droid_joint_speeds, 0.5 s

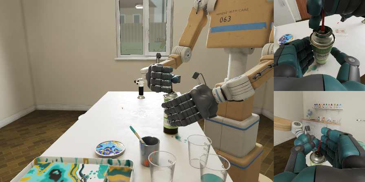R joints 24 7 54 106 -67 -20, 615 -14 234, 37 93 4, 93 -37 8, 4, tips 0 -13 179, 43 16 184, 14 16 184, -14 16 184, -43 16 184. L joints 28 4 49 72 -60 -1, 621 12 103, 33 -82 -47, -93 -37 0, 59, tips 0 52 180, 43 -33 183, 14 -33 183, -14 -33 183, -43 -32 183. Torso joints 643. Camera 1227 492 365, -62 -75 -22, -77 64 -1

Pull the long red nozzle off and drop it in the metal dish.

[-0.01, 0.00, 0.01, 0.00, 0.00, 0.01, 0.99, 0.000, 0.002, -0.002, 0.000, 0.000, 0.000, 0.000, 0.000, 0.000, 0.000, 0.000, 0.000, 0.000, -0.004, 0.000, 0.00, 0.00, 0.00, 0.00, 0.00, 0.00, 0.72, 0.000, 0.000, 0.000, 0.000, 0.000, 0.000, 0.000, 0.000, 0.000, 0.000, 0.000, 0.000, 0.000, 0.000, 0.000, 0.000]
